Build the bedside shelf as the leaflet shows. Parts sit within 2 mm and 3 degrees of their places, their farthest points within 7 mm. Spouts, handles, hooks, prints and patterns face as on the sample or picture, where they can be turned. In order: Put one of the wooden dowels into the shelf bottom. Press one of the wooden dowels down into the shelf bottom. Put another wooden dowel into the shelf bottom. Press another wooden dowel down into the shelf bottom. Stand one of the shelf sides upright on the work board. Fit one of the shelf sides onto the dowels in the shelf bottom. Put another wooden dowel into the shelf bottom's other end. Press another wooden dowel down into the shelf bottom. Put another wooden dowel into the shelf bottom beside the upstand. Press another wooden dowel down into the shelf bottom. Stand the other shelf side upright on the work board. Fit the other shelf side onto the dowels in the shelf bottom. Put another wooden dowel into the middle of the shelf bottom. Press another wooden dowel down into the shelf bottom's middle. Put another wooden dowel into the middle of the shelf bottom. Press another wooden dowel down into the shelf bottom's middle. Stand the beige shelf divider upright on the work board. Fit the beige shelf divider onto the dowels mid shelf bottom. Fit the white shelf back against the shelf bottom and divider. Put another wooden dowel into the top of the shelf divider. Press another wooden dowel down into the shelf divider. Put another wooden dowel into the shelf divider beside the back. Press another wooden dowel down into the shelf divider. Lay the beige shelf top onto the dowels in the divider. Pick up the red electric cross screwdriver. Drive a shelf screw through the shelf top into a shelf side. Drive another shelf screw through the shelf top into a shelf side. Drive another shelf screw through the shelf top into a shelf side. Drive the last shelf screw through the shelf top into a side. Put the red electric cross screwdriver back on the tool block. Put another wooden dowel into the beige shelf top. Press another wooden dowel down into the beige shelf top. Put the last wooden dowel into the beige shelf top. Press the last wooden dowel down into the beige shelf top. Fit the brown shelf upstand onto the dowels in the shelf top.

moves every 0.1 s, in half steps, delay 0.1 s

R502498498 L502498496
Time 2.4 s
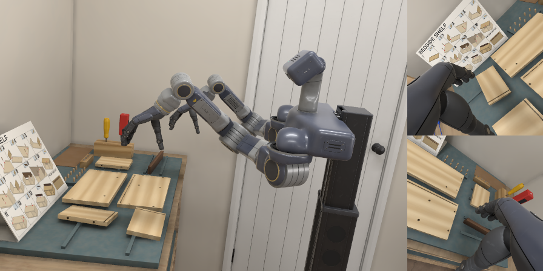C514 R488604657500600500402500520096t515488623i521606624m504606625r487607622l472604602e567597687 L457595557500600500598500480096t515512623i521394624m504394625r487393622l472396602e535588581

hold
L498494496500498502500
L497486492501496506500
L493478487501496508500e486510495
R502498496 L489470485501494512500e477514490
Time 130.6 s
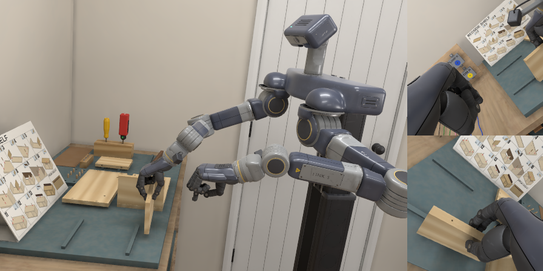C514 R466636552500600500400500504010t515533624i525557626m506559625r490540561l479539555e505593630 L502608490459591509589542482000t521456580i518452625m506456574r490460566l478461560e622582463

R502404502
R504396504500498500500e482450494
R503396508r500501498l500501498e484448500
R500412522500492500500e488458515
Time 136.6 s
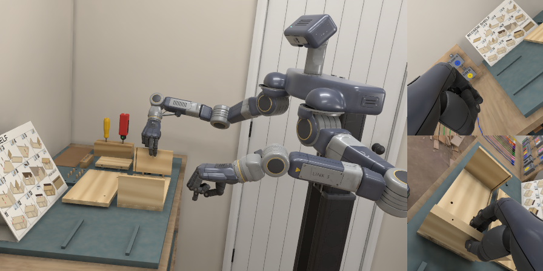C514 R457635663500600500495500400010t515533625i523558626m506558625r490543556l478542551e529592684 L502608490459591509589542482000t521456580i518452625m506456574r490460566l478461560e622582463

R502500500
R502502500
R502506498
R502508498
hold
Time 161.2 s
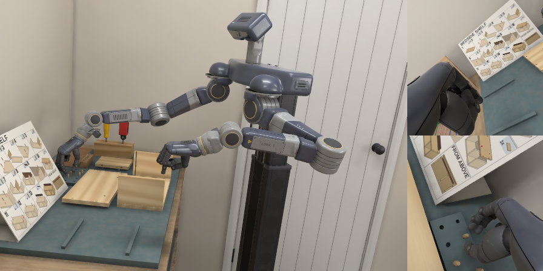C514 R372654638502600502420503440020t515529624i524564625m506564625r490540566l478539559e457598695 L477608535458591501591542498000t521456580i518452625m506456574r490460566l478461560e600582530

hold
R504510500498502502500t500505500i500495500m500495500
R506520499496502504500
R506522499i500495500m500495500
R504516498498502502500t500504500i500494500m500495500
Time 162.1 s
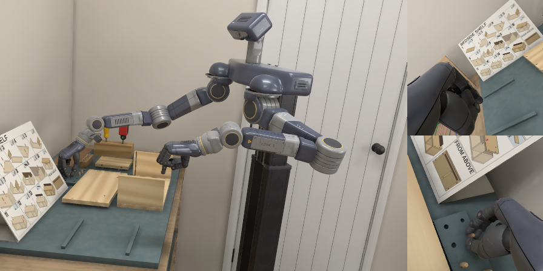C514 R372659638500600500419500441002t516537624i524554626m506555626r490540566l478539559e459601695 L477608535458591501591542498000t521456580i518452625m506456574r490460566l478461560e600582530

Rt500501499i500498499m500499499
Rt500502499m500498499r500500499l501500499
Rr500500498
Ri500502500l501500498
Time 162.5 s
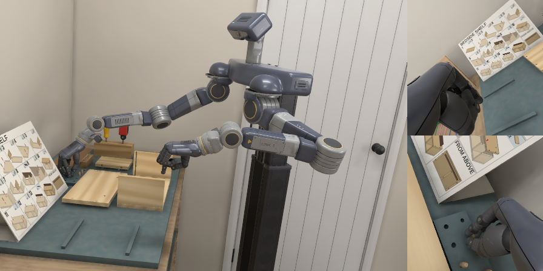C514 R372659638500600500419500441000t515538624i524550625m506555626r490540566l478539559e459601695 L477608535458591501591542498000t521456580i518452625m506456574r490460566l478461560e600582530

hold
hold
R504496502
R504492502
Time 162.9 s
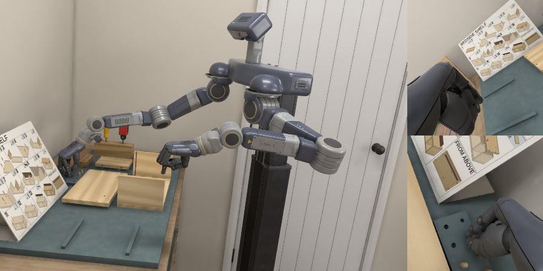C514 R372659638500600500419500441000t515538624i523549625m506554626r490540564l479539558e459601695 L477608535458591501591542498000t521456580i518452625m506456574r490460566l478461560e600582530

R502484502
R504472502500498500500
R510462501500496500500
R520462502500494500500
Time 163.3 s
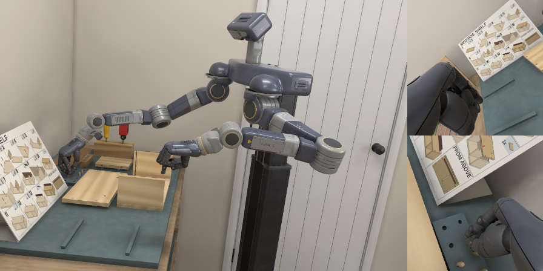C514 R373655638500600500420500440000t515538624i523549625m506554626r490540564l479539558e458601696 L477608535458591501591542498000t521456580i518452625m506456574r490460566l478461560e600582530

R546470499500486500500e515510536
R574482499500478500500e527524549
R597490498498472500500e539534552
R609496497498468500500
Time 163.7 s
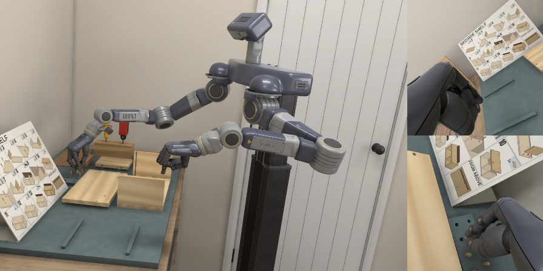C514 R384649637499600500428500431000t515538624i523549625m506554626r490540564l479539558e462603704 L477609535458591501591542498000t521456580i518452625m506456574r490460566l478461560e600582530

R615500497500468498500
R615500497500468498500
R613500495500466498500e547530531
R613502495500466498500e548526527
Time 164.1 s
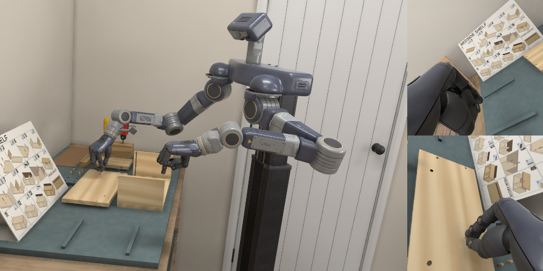C514 R409649637499600500446499416000t515538624i523549625m506554626r490540564l479539558e473612713 L477608535458591501591542498000t521456580i518452625m506456574r490460566l478461560e600582530

R613506497500466498500e550528521
R611510497500466498500e553528517
R607512497500468498500e551526513
R599514496500470498500e549524509
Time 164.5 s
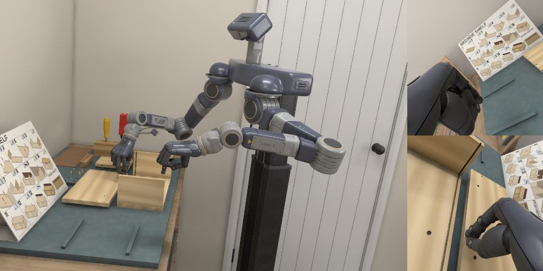C514 R432651636499600500469500405000t515538624i523549625m506554626r490540564l479539557e484619719 L477608535458591501591542498000t521456580i518452625m506456574r490460566l478461560e599582530

R577512498500478498500e538516506
R548508499500486498500
R522504502
hold
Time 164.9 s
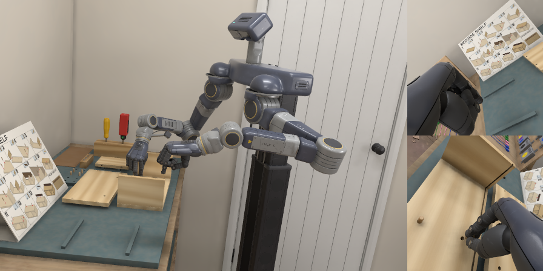C514 R447653635500600500483500402000t515538624i523549625m506554626r490540564l479539557e493623720 L477608535458591501591542498000t521456580i518452625m506456574r490460566l478461560e599582530

R502500500
hold
hold
hold
R502504500506500503500
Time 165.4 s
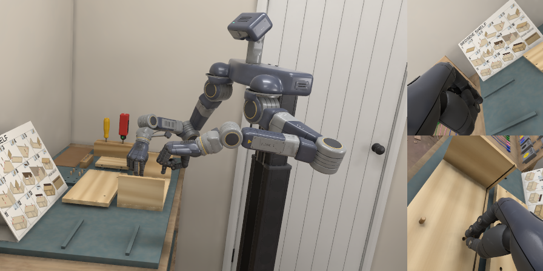C514 R447653635500600500483500401000t515538624i523549625m506554626r490540564l479539557e493623720 L477608535458591501591542498000t521456580i518452625m506456574r490460566l478461560e599582530

R504508498512500505500
R504512498512500505500
R502514498508500505500
R502512500
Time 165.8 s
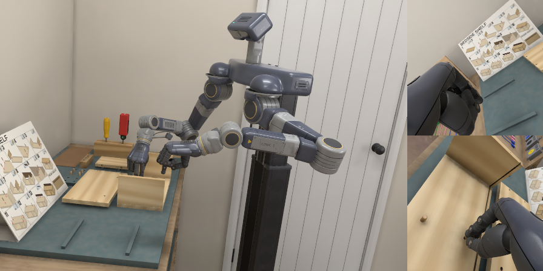C514 R447655635498600506483506402000t515538624i523549625m506554626r490540564l479539557e491622719 L477608535458591501591542498000t521456580i518452625m506456574r490460566l478461560e599582530

R502508502
R502504502
hold
hold
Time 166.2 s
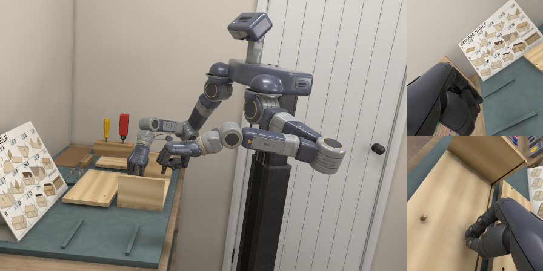C514 R447656635497600508483507402000t515538624i523548625m506554626r490540564l479539557e492623719 L477608535458591501591542498000t521456580i518452625m506456574r490460566l478461560e599582530

Ri501503501
Rt500501500i500501501m500499500
Rt500499500m500501500
Rt500498500i500502500m500502500
Rt500496500i500503501m500504500
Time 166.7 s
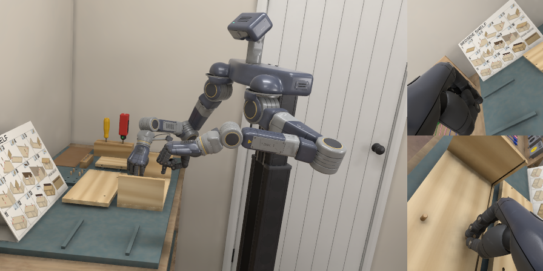C514 R447656635497600508483507402000t515537625i523549625m506555626r490540564l479539557e492623719 L477608535458591501591542498000t521456580i518452625m506456574r490460566l478461560e599582530

Rt500495500i500505501m500504500
Rt500491500i500517501m500510499r500500501l500500501
Rt500495500i501515501m500508499
Ri501509500m500505500r500500502l500500502
